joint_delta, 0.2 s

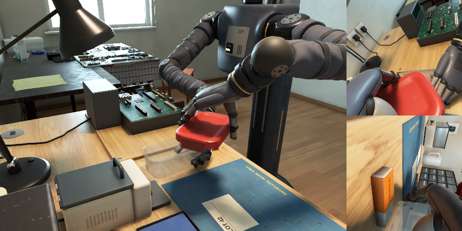R joints 60 -11 -91 77 5 -47 2, 510 287 6, 81 7 -59, -5 100 4, 69, tips 9 7 124, 20 89 125, 3 91 125, -17 142 101, -38 124 84. L joints 63 76 -56 88 118 -72 -47, 509 388 135, -3 -14 -99, -57 82 -10, 95, tips 16 8 123, 20 -107 123, 4 -96 126, -13 -99 121, -28 -105 102. Torso joints 553. Camera 856 861 408, -43 -82 -38, -88 47 -1

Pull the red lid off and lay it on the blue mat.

R498500498492502506500485t510552486i500475498m501476496r500501500l500501499 L452580499527533561521485t496458500i500529506m501518498r501512501l500506503
